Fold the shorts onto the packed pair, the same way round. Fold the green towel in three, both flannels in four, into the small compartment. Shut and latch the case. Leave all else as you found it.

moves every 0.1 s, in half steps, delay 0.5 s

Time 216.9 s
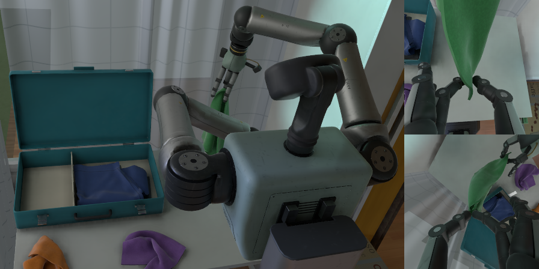C536 R547685585496598517454513412000t500490643i523577645m500508645r477582644e609610525 L556760545494582557598494519000t500510646i523417643m500492647r477422645e497665511

R515496492503528504500t500510496m500484492e506494496 L524468465488500492500e495476497
R515498492501526503500 L524468463488500492500e495482497
R514498494501526503500 L524470465488500492500e497472496
R514498493501528503500e504500500 L524470467488502492500e503460495
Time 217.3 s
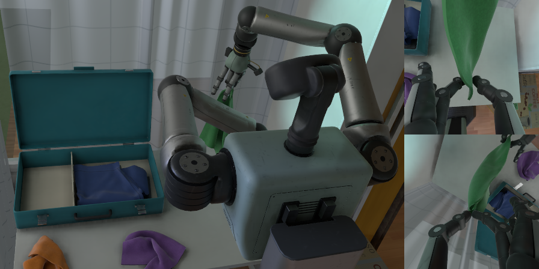C536 R550685585497598519436513424000t500490643i523577645m500508645r477582644e612610526 L562755538499587550598490519000t500510646i523417643m500492647r477422645e500656512

R516500494503528504500e503494495 L525468467488502492500e501464494
R514498494503526504500e502494496 L525466467487502494500
R514496494501524503500m500483492 L524468469487500494500
R512498494501520503500 L519474474490500493500
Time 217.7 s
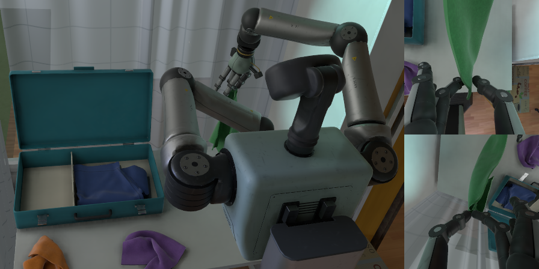C536 R554685584499598520422512439000t500490644i523577645m500507645r477582644e615608525 L567749530504591542597487519000t500510646i523417643m500492647r477422645e501650511

R511500496502518501500t500510496 L516476476492500494500
R509498495502516501500 L514478480494500495500
R507498495502516501500e497496496 L514478480493500497500
R505498494502512501500t500511495e495492493 L510482483495502497500
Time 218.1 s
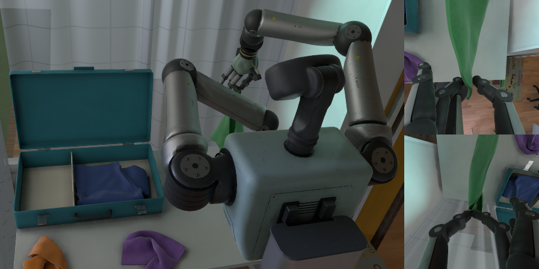C536 R557685583500598522412511454000t500491644i523577645m500507645r477582644e618607524 L572743525508593535597484520000t500510646i523417643m500492647r477422645e502643510

R505498494499510502500t500511495m500484492e494494495 L510486485496502498500
R504498495499508502500t500514493m500480489 L506490487496500498500
R502498496t500500501i500525484m500501502r500521485 L503492493
Rt500502502m500500502 L502496496
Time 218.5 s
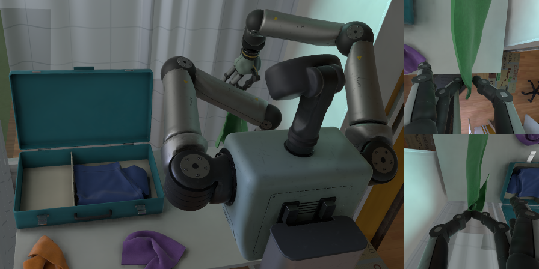C536 R559685583502597522406509468000t500492643i523577645m500504644r477582644e619607525 L576737519513595528596481521000t500510646i523417643m500492647r477422645e501641510

hold
Rt500506497i500507495m500489495r500506495
Rt500506497i500495504m500489495r500494505
Rt500504498i500494505m500493497r500494505
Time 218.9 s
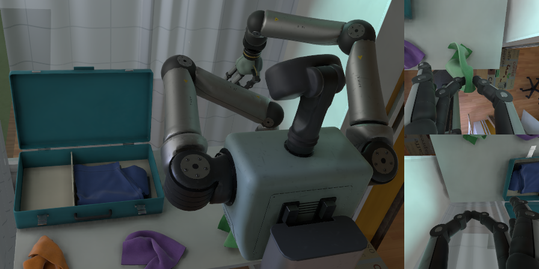C536 R560685583503597522404508475000t500492643i523578645m500504645r477582644e619605523 L578735517514596525596480521000t500510646i523417643m500492647r477422645e501640509

Ri500494505r500494505
Rt500503499i500494504m500494498r500497503 L499498497
Ri500495504r500497502
Rt500503498i500496503m500494498r500499500
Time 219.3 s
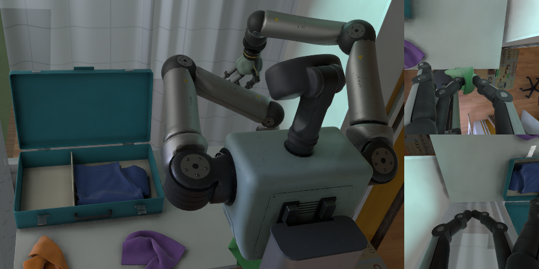C536 R560685583503597522404508475000t500492645i523601630m500506647r477602630e619605523 L578735517514596525596480521000t500510646i523417643m500492647r477422645e501639509

Rr500501499
hold
Rm500495498
hold
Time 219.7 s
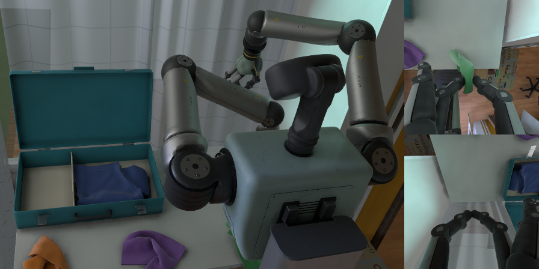C536 R560685583503597522404508475000t500492645i523593636m500506647r477596635e619605523 L578735517514596525596480521000t500510646i523417643m500492647r477422645e501639509

hold
hold
hold
Rt500503499
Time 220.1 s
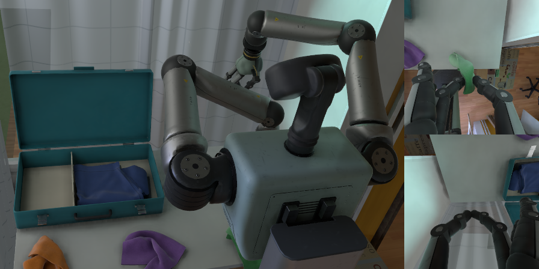C536 R560685583503597522404508475000t500491645i523591638m500505647r477592638e619605523 L578735517514596525596480521000t500510646i523417643m500492647r477422645e501639509

Rm500496498
hold
Rt500503498
hold
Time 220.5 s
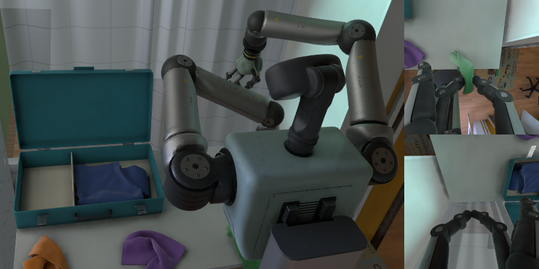C536 R560685583503597522404508475000t500491645i523591638m500505647r477592638e619605523 L578735517514596525596480521000t500510646i523417643m500492647r477422645e501639509

hold
Rt500502499
hold
hold
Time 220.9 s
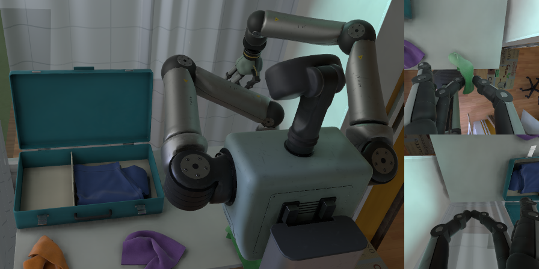C536 R560685583503597522404508475000t500491645i523591638m500505647r477592638e619605523 L578735517514596525596480521000t500510646i523417643m500492647r477422645e501639509

hold
hold
Rm500497498
hold
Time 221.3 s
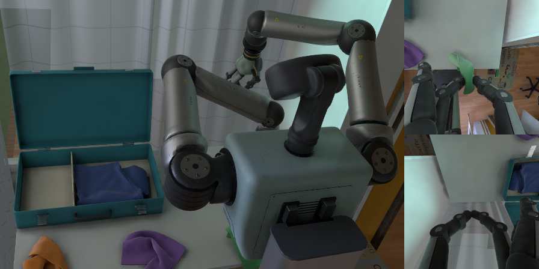C536 R560685583503597522404508475000t500491644i523591638m500505647r477592638e619605523 L578735517514596525596480521000t500510646i523417643m500492647r477422645e501639509

hold
hold
hold
hold
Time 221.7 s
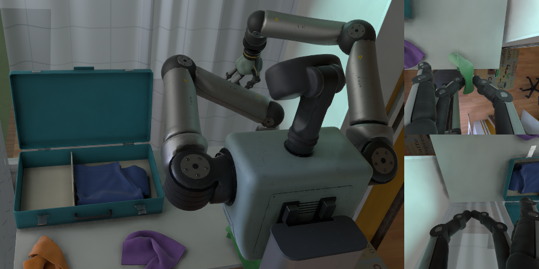C536 R560685583503597522404508475000t500491645i523591638m500505646r477592638e619605523 L578735517514596525596480521000t500510646i523417643m500492647r477422645e501639509

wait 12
R502500496500498500500t500502499m500497499r500504497 L499494497500498500500
R506500496500496500500t500494500i500503498m500506501r500507495 L496490498500496500500
R511500496499494502500t500479501i500508494m500522502r500507494 L496484500498494499500
R513500495499492502500t500473500i500510492m500531501r500507494 L496480500496494498500
R518502495499490502500t500474500i500509492m500527500r500506495 L495476502496492498500
R522504495499488502500 L494472504496490498500
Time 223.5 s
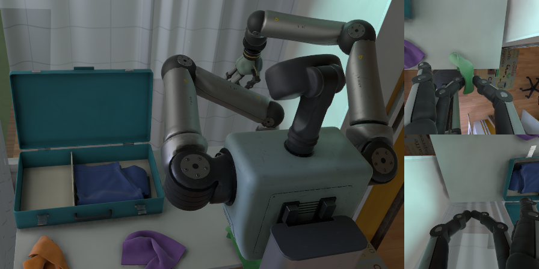C536 R560685583503597522404508475000t500491645i523591638m500505646r477592638e619605523 L578735517514596525596480521000t500510646i523417643m500492647r477422645e501639509

R525506494498486504500t500491499 L493466505496488498500e490468489
R529508496498484504500t500497500m500502500 L489462504496486498500e491452482
R531510495498482504500 L488458506495484497500e486458482
R534512494497478505500m500499500 L486454506493482497500
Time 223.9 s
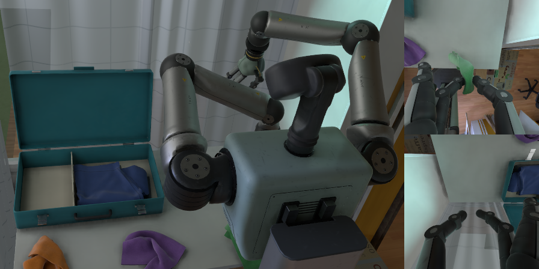C536 R562686582501598522405508471027t500477645i523597634m500521648r477598633e623605524 L577732517514596524595480525000t500510646i523417643m500492647r477422645e500638509

R537512493497476505500 L483452507493480497500
R537516493499474506500t500501500 L480450508492478498500e481466480
R535516492499476506500 L480452510492478498500e483456474
R534516490497476505500e549528508 L480454510493480497500e480466477
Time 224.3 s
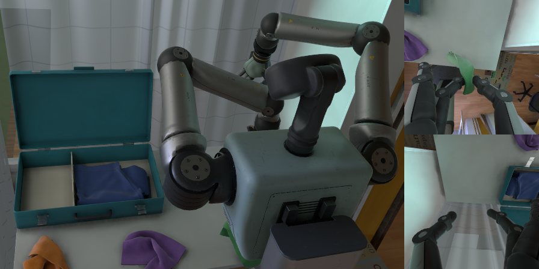C536 R568687582497598521408505461059t500461645i523602629m500537647r477603629e631605524 L576725519513596523592480534000t500510646i523417643m500492647r477422645e498631506

R532518489497474505500e547532509 L478456509493478497500
R528520489498474504500 L475460510493478497500
R522520486498474504500 L475464510493478497500
R517520484497474505500e531528504 L473466509492478498500e484478481
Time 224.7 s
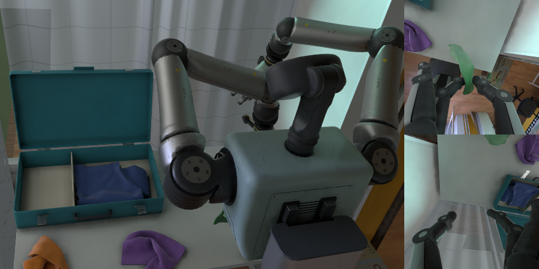C536 R575691582489598518417501445058t500461645i523603629m500537647r477603629e643608524 L572715521512597519585480549000t500510646i523417643m500492647r477422645e494624503

R513522482497476505500e531536508 L473472509492478498500e489470477
R513522482497476505500 L475474510495478497500e487478481
R509524482501476507500 L475476510496476498500
R505524480502476510500 L472478511496474500500
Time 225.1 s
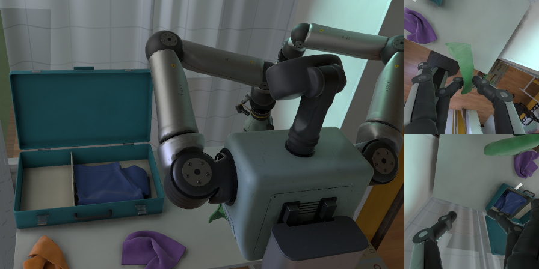C536 R583695580482597514428497430057t500462645i523603629m500537647r477603629e654613524 L568706524511598516575481563000t500510645i523417643m500492647r477422645e489618498

R503526479504476511500 L470480512497474501500e494484486
R504528478504478511500 L468482511499474502500e495472478
R504530478504478511500 L469480509499474502500e493478481
R504530478504476511500e529536500 L469480509497474501500e490492489
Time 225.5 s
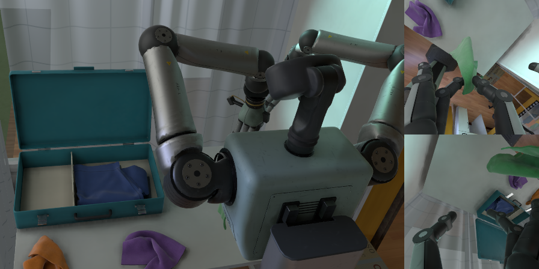C536 R586700577476597508443493418057t500462645i523603629m500537647r477603629e662618524 L563700527511599513563483576000t500509645i523417643m500492647r477422645e486614494

R506532478505476509500e528546502 L466482510497474501500e489496490
R506532478505478509500 L465486512497474501500t500471483e494486486
R504534478502478510500 L464486511497474501500e496478480
R505536476502478510500 L464484510499474502500e494484484
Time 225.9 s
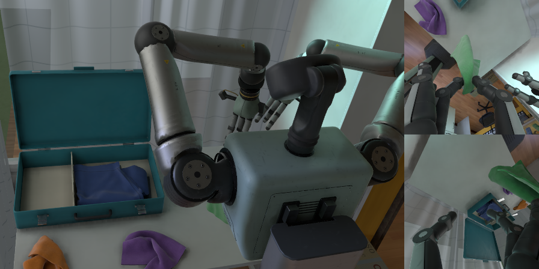C536 R587706573468595506459492409057t500462645i523603629m500537647r477603629e669624523 L557696530508599513547485587000t500509645i523417643m500492647r477422645e484610490

R506538474504478511500 L462484510499474502500e492496489
R506540474504478511500e521540497 L459486511497474501500e490498493
R505540476504476511500e518544500 L461488512497474501500e494490488
R507542477505476509500e513538500 L458490513497474501500e499484484
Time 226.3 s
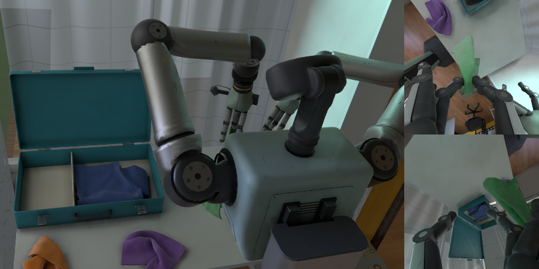C536 R588713569460592503476493403057t500462645i523603629m500537647r477603629e676632522 L550692533505599512529487595000t500509645i523417643m500492647r477422645e482607487

R506538478503480508500e510526498 L461492512499476502500e497490488
R504536478503482508500 L464492510500478500500e494498495
R503534479503482508500 L465494508500480500500e495500497
R502530481503484508500 L468496507497482501500e501494494
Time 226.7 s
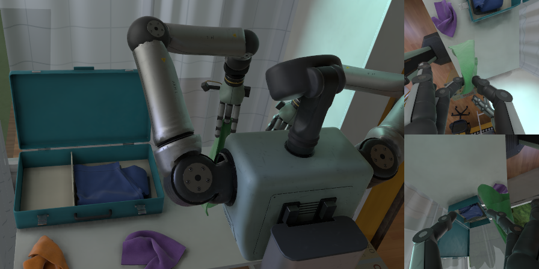C536 R589722564454589497493494400057t500462645i523603629m500537647r477603629e681638521 L542689536502599511511489599000t500509645i523417643m500492647r477422645e480605484

R503526484502486505500 L472496507497484501500e505490494
R503522484502488505500e501520503 L478496505499486502500e505492494
R502518487502490505500e504524502 L481498502500488500500e502496496
R503516488501492503500e501520503 L482498500500490500500
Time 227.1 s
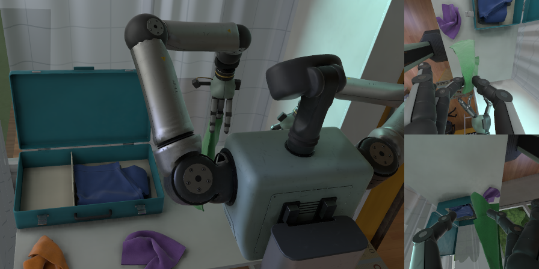C536 R591731560449585491510496401057t500462645i523603629m500537647r477603629e684645520 L534688539500599510492490599000t500509645i523417643m500492647r477422645e479603481

R502510492501494503500 L486496502500492500500
R499506493 L488498501
R498504495500498500500 L493500497500498500500
hold
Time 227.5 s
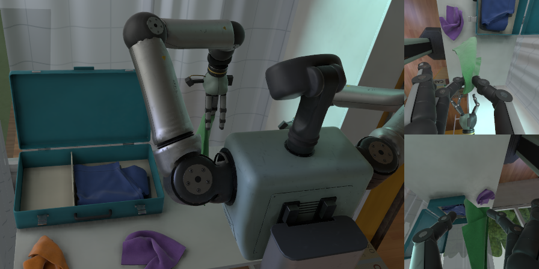C536 R591737557446583487521499402057t500462645i523603629m500537647r477603629e686649520 L528687541498600509480491598000t500509645i523417643m500492647r477422645e479601480

hold
L499498497
hold
hold
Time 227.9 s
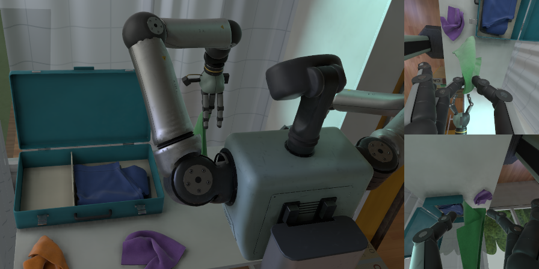C536 R592740556445582485526500403057t500462645i523603629m500537647r477603629e686652519 L525687542498600509474491596000t500509645i523417643m500492647r477422645e478601479

R497496496 L495500496
R495496496
L495498496
hold
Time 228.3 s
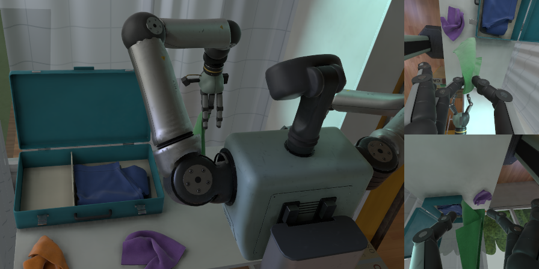C536 R592740555445582485526500404057t500462645i523603629m500537647r477603629e686652520 L525687542498600509474491596000t500509645i523417643m500492647r477422645e478601479

hold
hold
hold
hold
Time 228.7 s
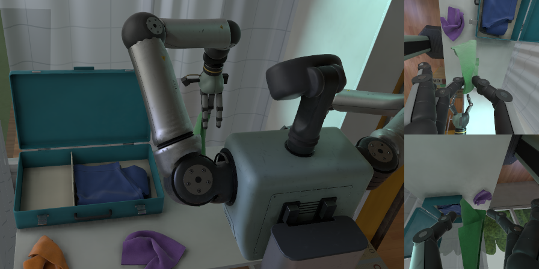C536 R592740555445582485526500404057t500462645i523603629m500537647r477603629e686652520 L525687542498600509474491596000t500509645i523417643m500492647r477422645e478601479

hold
hold
hold
hold
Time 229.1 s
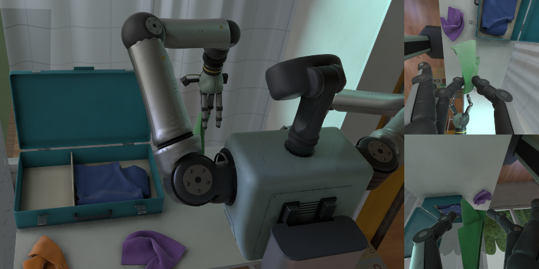C536 R592740555445582485526500404057t500462645i523603629m500537647r477603629e686652520 L525687542498600509474491596000t500509645i523417643m500492647r477422645e478601479

hold
hold
hold
hold
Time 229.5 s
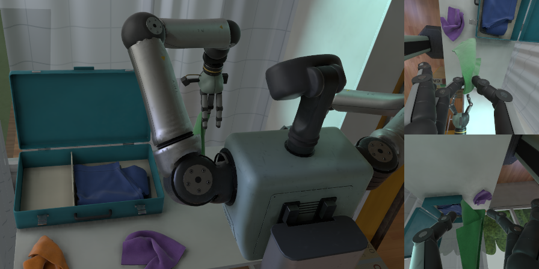C536 R592740555445582485526500404057t500462645i523603629m500537647r477603629e686652520 L525687542498600509474491596000t500509645i523417643m500492647r477422645e478601479

hold
hold
hold
hold
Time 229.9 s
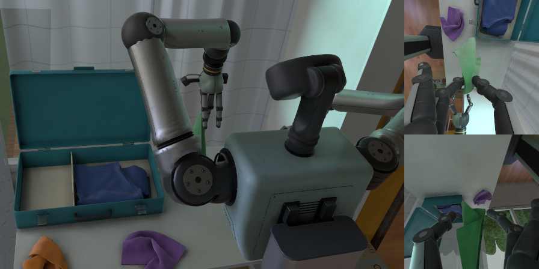C536 R592740555445582485526500404057t500462645i523603629m500537647r477603629e686652520 L525687542498600509474491596000t500509645i523417643m500492647r477422645e478601479

hold
hold
hold
hold
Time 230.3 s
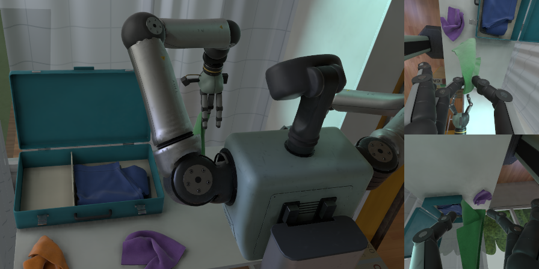C536 R592740555445582485526500404057t500462645i523603629m500537647r477603629e686652520 L525687542498600509474491596000t500509645i523417643m500492647r477422645e478601479

hold
hold
hold
hold
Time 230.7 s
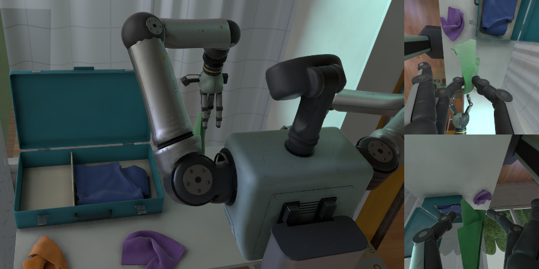C536 R592740555445582485526500404057t500462645i523603629m500537647r477603629e686652520 L525687542498600509474491596000t500509645i523417643m500492647r477422645e478601479

hold
hold
hold
hold
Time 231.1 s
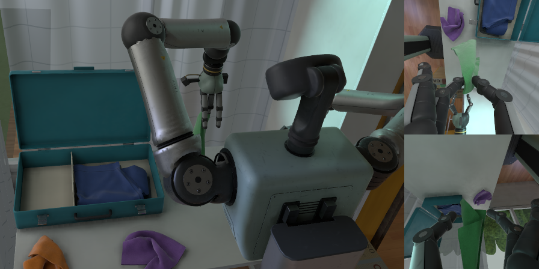C536 R592740555445582485526500404057t500462645i523603629m500537647r477603629e686652520 L525687542498600509474491596000t500509645i523417643m500492647r477422645e478601479

hold
hold
hold
hold
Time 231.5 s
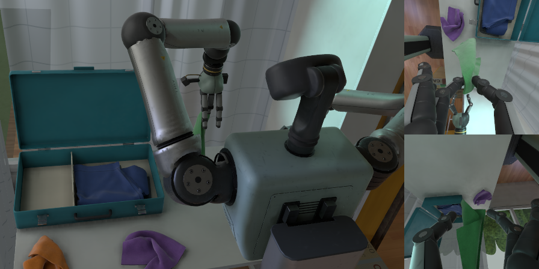C536 R592740555445582485526500404057t500462645i523603629m500537647r477603629e686652520 L525687542498600509474491596000t500509645i523417643m500492647r477422645e478601479

hold
hold
hold
hold
hold
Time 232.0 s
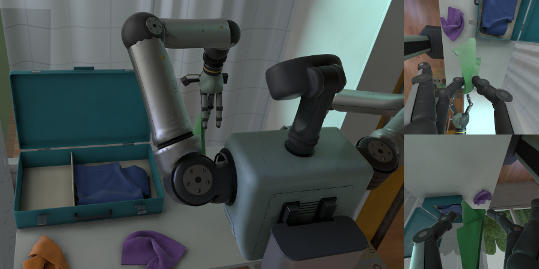C536 R592740555445582485526500404057t500462645i523603629m500537647r477603629e686652520 L525687542498600509474491596000t500509645i523417643m500492647r477422645e478601479

hold
hold
hold
hold
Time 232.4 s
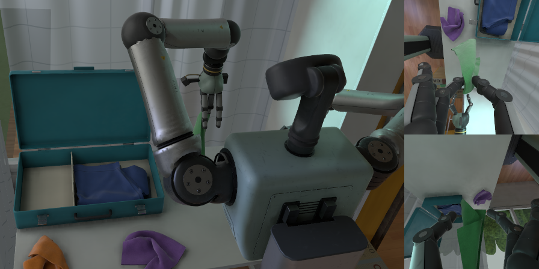C536 R592740555445582485526500404057t500462645i523603629m500537647r477603629e686652520 L525687542498600509474491596000t500509645i523417643m500492647r477422645e478601479

hold
hold
hold
hold
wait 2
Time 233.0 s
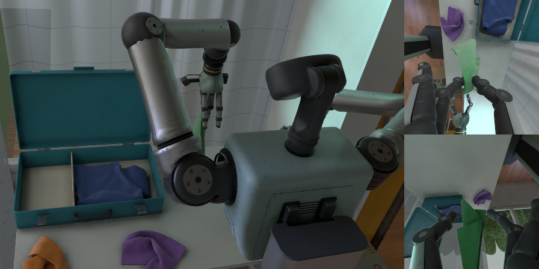C536 R592740555445582485526500404057t500462645i523603629m500537647r477603629e686652520 L525687542498600509474491596000t500509645i523417643m500492647r477422645e478601479

hold
hold
hold
hold
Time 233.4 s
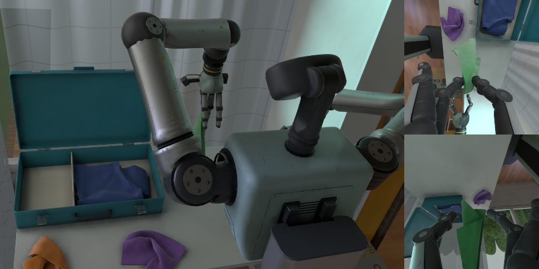C536 R592740555445582485526500404057t500462645i523603629m500537647r477603629e686652520 L525687542498600509474491596000t500509645i523417643m500492647r477422645e478601479

hold
hold
hold
hold
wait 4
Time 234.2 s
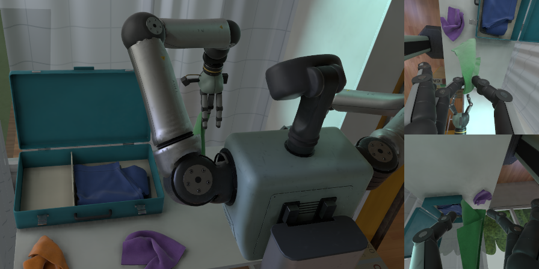C536 R592740555445582485526500404057t500462645i523603629m500537647r477603629e686652520 L525687542498600509474491596000t500509645i523417643m500492647r477422645e478601479

hold
hold
hold
hold
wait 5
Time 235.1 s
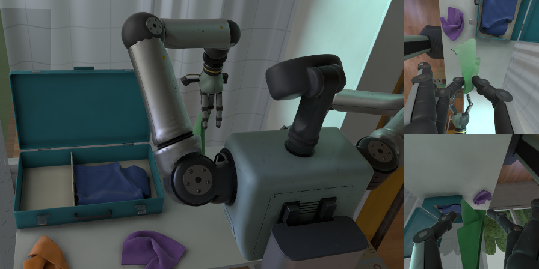C536 R592740555445582485526500404057t500462645i523603629m500537647r477603629e686652520 L525687542498600509474491596000t500509645i523417643m500492647r477422645e478601479

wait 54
R496498498 L497498496500502500500
R495498497 L497498496500504500500
R493498497501500503500 L497498496500506500500
R490496497 L497500496500508500500
R490496497499498502500 L500500496500510500500
R487496498499498502500 L500498496500512500500
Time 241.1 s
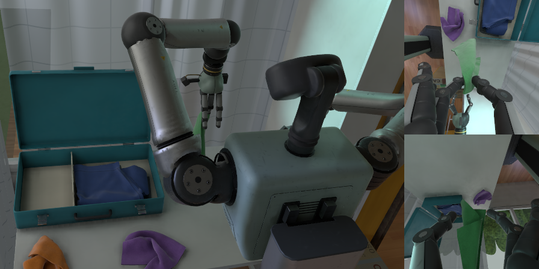C536 R592740555445582485526500404057t500462645i523603629m500537647r477603629e686652520 L525687542498600509474491596000t500509645i523417643m500492647r477422645e478601479

R485496499499498502500 L497498496500516500500
R483496498498498504500 L497498496497518501500
R479496497500498504500 L499498497497520501500
R479496497500498504500 L499498497500522500500
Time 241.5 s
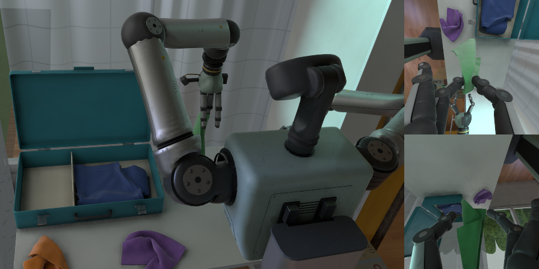C536 R591740555444581485526500404057t500462645i523603629m500537647r477603629e686652520 L524687542498600508477491597000t500509645i523417643m500492647r477422645e478601479

R479496499498498504500 L500498496500524500500
R476494500497496505500 L498498495499524502500
R474494499497496505500 L497498496499526502500
R475494497497498505500 L497498496498526499500
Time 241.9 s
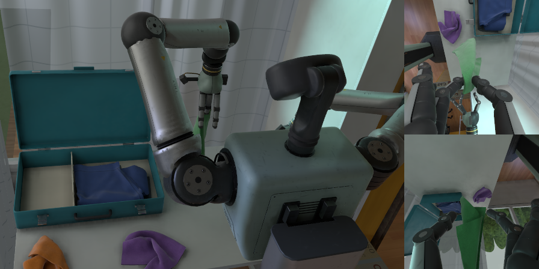C536 R588739556443580483528500404057t500462645i523603629m500537647r477603629e684652521 L524687542498600508489492599000t500509645i523417643m500492647r477422645e478601479

R476496500500498504500 L497498496498526499500
R476496500500496504500 L499498497499526502500
R474494499499496506500 L499498497499528502500
R477494498497498505500 L497498496500528500500
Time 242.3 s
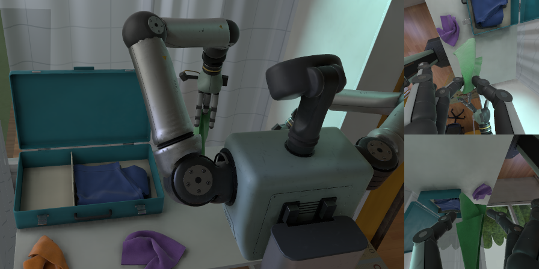C536 R583739556440578481530500405057t500462645i523603629m500537647r477603629e682653524 L525687542499600507507493600000t500509645i523417643m500492647r477422645e479600478

R477496498497498505500 L497498496498526499500
R474496499500496504500 L497500496497526501500
R474494499500496504500 L499500497499526502500e515492501
R474494499497498505500 L500498496499526502500
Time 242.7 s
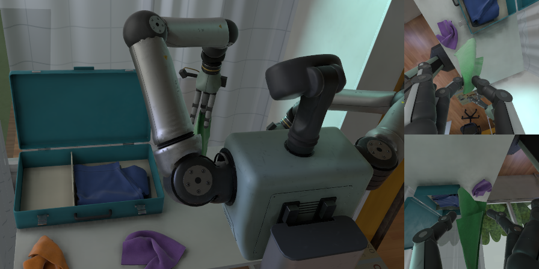C536 R578738556438576478533500405057t500462645i523603629m500537647r477603629e679653526 L525687542500600505527495596000t500509645i523417643m500492647r477422645e479599478

R477496498497498505500 L498498495499526502500
R477496498499498506500 L499498497500526500500
R474494499499496506500 L499498497498528499500
R476494500498496504500 L497498496497526501500
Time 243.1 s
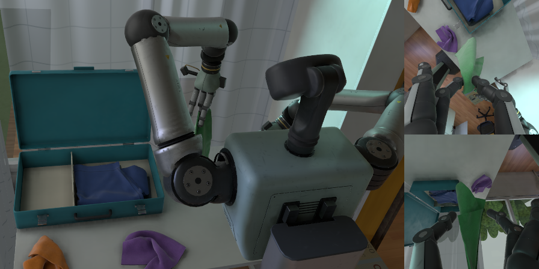C536 R573737556436573476535500406057t500462645i523603629m500537647r477603629e676654528 L524687542500600504545496589000t500509645i523417643m500492647r477422645e480599478

R476496500498498504500 L497498496499524502500
R479496499498498504500 L500500496500524500500
R481496498500498504500 L500500496498520499500
R483496498500498504500 L497498496500518500500
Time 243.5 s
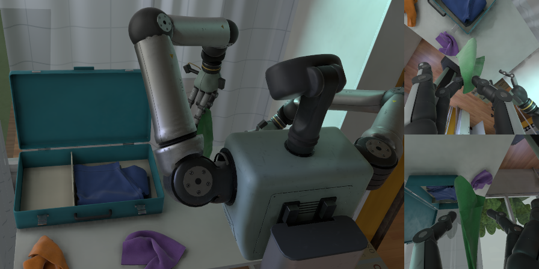C536 R568736557433570474537500407057t500462645i523603629m500537647r477603629e673656530 L525687542500600503562497578000t500509645i523417643m500492647r477422645e482597477

R486496498 L497498496500516500500
R487496496499498502500e487498509 L500498496499514502500
R488498497499498502500e485496508 L500498496499512502500
R492498498 L499498497500510500500
